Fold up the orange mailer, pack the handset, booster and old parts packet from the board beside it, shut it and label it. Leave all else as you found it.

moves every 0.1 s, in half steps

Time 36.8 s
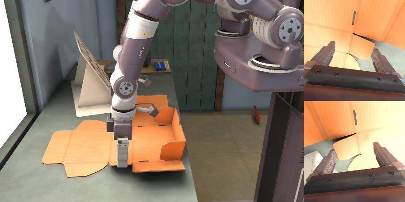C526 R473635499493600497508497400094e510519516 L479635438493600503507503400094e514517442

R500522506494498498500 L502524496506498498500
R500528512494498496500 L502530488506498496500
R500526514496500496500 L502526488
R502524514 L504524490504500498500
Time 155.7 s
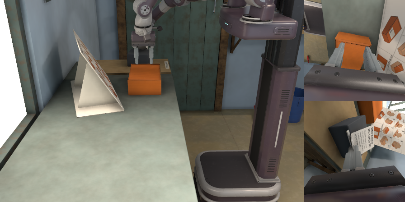C526 R482620693479552417487415450000e542553709 L491603562500599514400500499050e538496560

R502448504
R504430500
R502418498
R502418498
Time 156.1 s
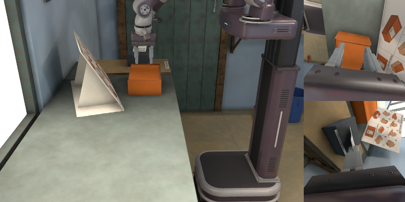C526 R482609694479553418487415449000e540536711 L491603563500599514400500499050e538496560

R504448498500498500500
hold
R502496498
hold
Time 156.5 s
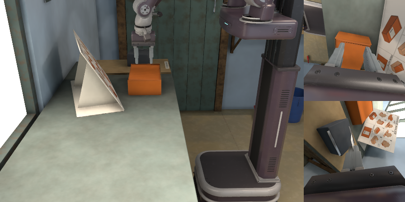C526 R482600694480553418487415448000e540530710 L491603563500599514400500499050e538496560

hold
hold
R502498496
hold
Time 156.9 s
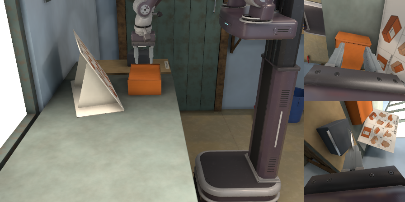C526 R482600694480553418487415448000e540530710 L491603563500599514400500499050e538496560

hold
R502498498
hold
R502498498
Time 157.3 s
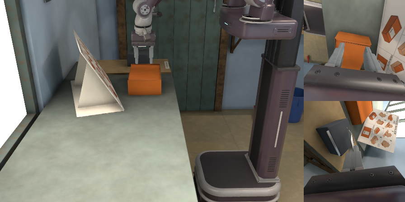C526 R482600694480553418487415448000e540530710 L491603563500599514400500499050e538496560

R503496474500510502500
R508494431498530502500
R515492401498542500500
R520492395500546500500
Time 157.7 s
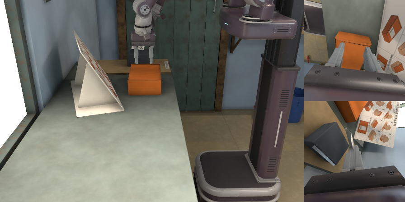C526 R483600678460551424477414454000e540516705 L491603563500599514400500499050e538496560

R520494395500546500500
R518498395500546498500
R516500397500546500500
R516500399500546500500
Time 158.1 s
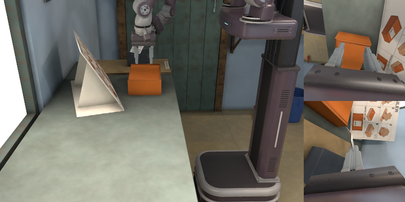C526 R487600655437551442462414465000e538504688 L491603563500599514400500499050e538496560

R516502399500546500500e477492377 Le500502500
R516504399500546500500
R515506401500548502500
R513506401502548504500
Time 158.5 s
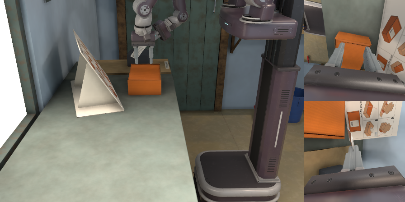C526 R490601632421552468452414481000e536503656 L491603562500599514400500499050e538496560

R515504401502548504500 L502498500
R513504401500546504500
R512506399500546504500 L497504526506500502483
R512508399498548502500 L488516571518500503500
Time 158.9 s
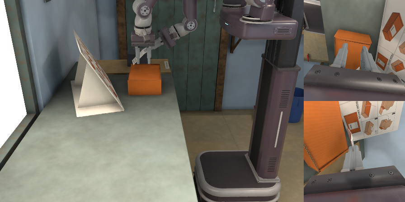C526 R494603610413550498450413497000e549506621 L490604567499598518400499499033e538496561

R518522419498538502500 L480526601528500502481
R526546461498518500500 L478528611530500500500
R524558493 L478526613530502500484
R518558505 L478526611532502500500
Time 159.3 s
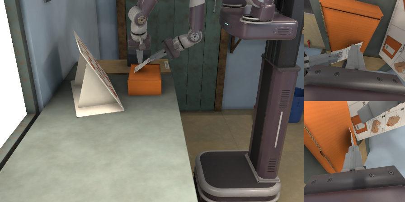C526 R498612602414550509450413504000e556516607 L486610587500593536400500500000e533506567

R516552503 L485520587526500501500
R512540499 L494506540
R508526500 L501498510
R506510502 L502498502502500500500
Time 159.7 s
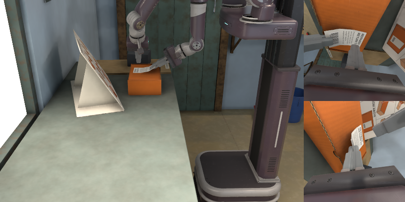C526 R500621602414550508450413504000e557525604 L483613598500589546400500500000e531511571

R502502502
hold
hold
hold
hold
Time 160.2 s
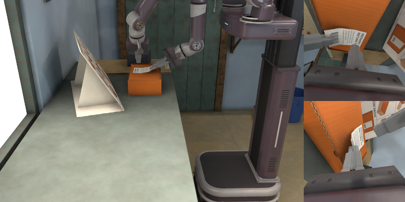C526 R500622602414550508450413504000e557525604 L483613598500588547400500500000e531512570

R500498506
L502496502
hold
hold
hold
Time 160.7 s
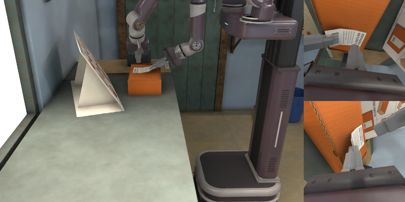C526 R500622603414550508450413504000e556525605 L483613598500588547400500500000e531512570

R504498502 L506526534
R504498502500498500500 L507552560
L504552544
L503538516
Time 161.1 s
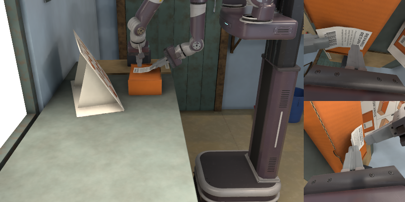C526 R500622603414550507450414504000e556525605 L484621606500588547400500500000e529519575

L504526502
L502516500
hold
hold
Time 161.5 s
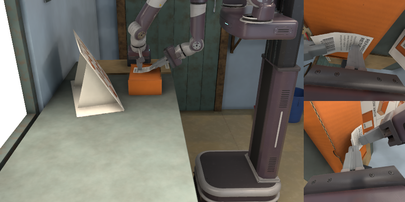C526 R500622603414550508450413504000e556525605 L484625607500588547400500500000e529522576

hold
hold
hold
R502496502498500500514e509500510 Le498506500
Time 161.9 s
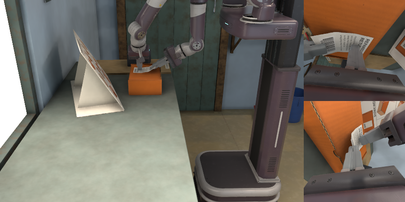C526 R500622603414550508450413504000e556525605 L484625607500588547400500500000e529522575

R504494502
R514492499
R528490498
R548486497 L502504502
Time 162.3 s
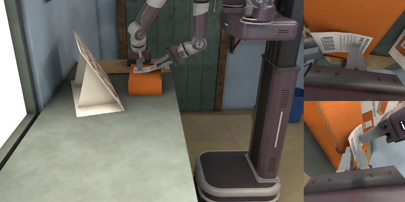C526 R503621602414550507450413504014e559524605 L484625607500588547400500500000e529522575

R564480504500500500536
R565462553 L510494501
R557448595 L520486501
R534464574 L538486502
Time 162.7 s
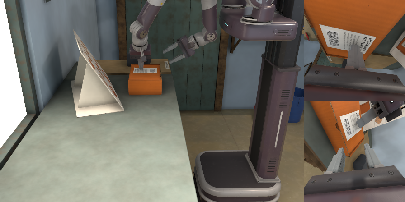C526 R517612615414551507450414504050e565516605 L487623606500588547400500500000e529519576

R512488529 L554496501
L538510498
R502498500 L516516499500502500500
L510500501
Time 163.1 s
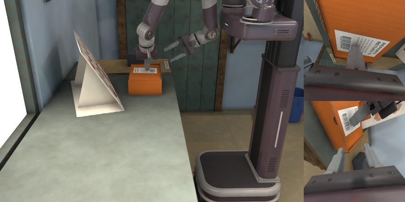C526 R518612616414550507450414504050e565515606 L493625606500588547400500501000e531516576

L518484503
L536486502
L550496499
L536512500
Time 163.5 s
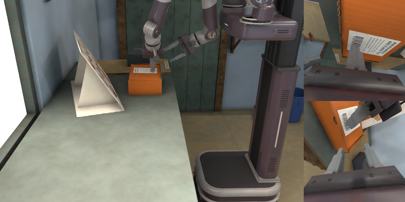C526 R518612616414550507450413504050e565515606 L501624606500588547400499501000e533511576

L514520501
L502516500
hold
hold
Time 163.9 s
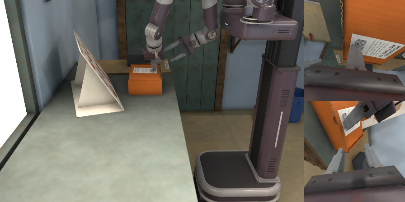C526 R518612616414550507450413504050e565515606 L502625606500588547400500501000e532513576

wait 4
R500500500
hold
hold
R500498500
hold
R497494512502496494511 L500482492496500500529
R492486535503486484500 L501436476494500500500
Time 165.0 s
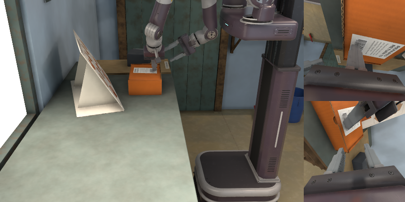C526 R517612617415552507448414503056e563514608 L502624606500589546400500501003e533512576

R491480553503480480516 L500404456488498501540
R493480558501480480500 L502402436480500501532
R493480556501480484511 L502408420474500501540
R491480555499480490500 L501412412472500500533
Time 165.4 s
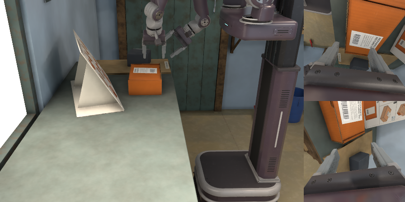C526 R515608629423563495437423492083e552503626 L502604592499594535400499500083e541493571

R489480555498480494511 L500432430476500497500
R489480555498480500500 L500468466
R494484542498486502500
R499492518498494502500
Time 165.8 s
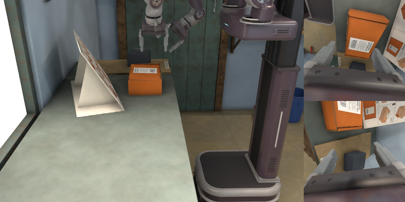C526 R512604640425564484437424484094e545499646 L501596583500597524400500500094e545486569

R500498502 L502498500
hold
R502498498
hold
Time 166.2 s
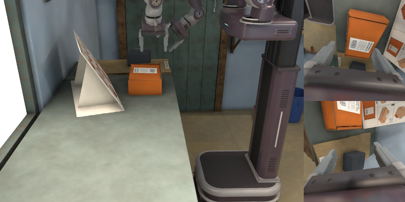C526 R512603640425564484438423484094e545499647 L501595582500597524400500500094e545486569

hold
hold
hold
hold
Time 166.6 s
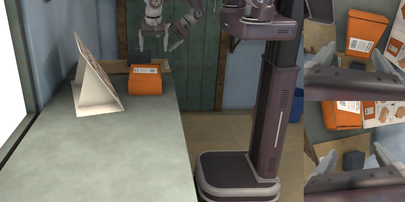C526 R512603640425564484438423484094e545499647 L501595583500597524400500500094e545486569

hold
hold
hold
hold
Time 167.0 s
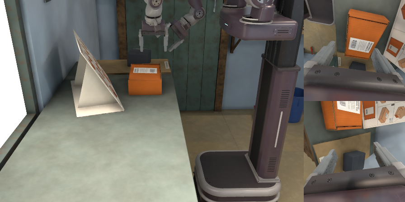C526 R512603640425564484438423484094e545499647 L501595583500597524400500500094e545486569

hold
hold
hold
hold
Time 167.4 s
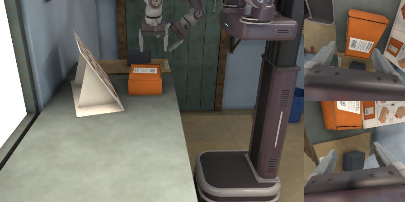C526 R512603640425564484438423484094e545499647 L501595583500597524400500500094e545486569

done
